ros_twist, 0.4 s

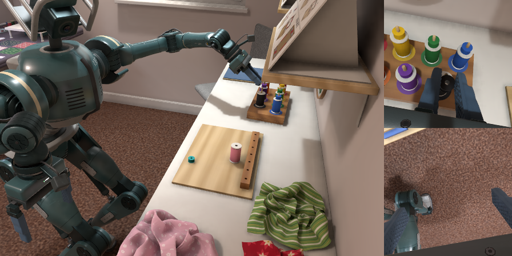R 336 -423 60, 0 0 -100, 0 -100 0, 110. L 620 363 134, 77 2 -64, 3 -100 0, 18. Base. Camera 793 -769 571, -31 81 -50, 93 37 3

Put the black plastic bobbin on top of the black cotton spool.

right_twist: {linear: {x: 0.000, y: 0.000, z: 0.000}, angular: {x: 0.00, y: 0.00, z: 0.00}}
right_gripper: {position: 0.110}
left_twist: {linear: {x: 0.035, y: 0.002, z: -0.012}, angular: {x: 0.00, y: 0.00, z: 0.00}}
left_gripper: {position: 0.014}
cmd_vel: {linear: {x: 0.000, y: 0.000}, angular: {z: 0.000}}
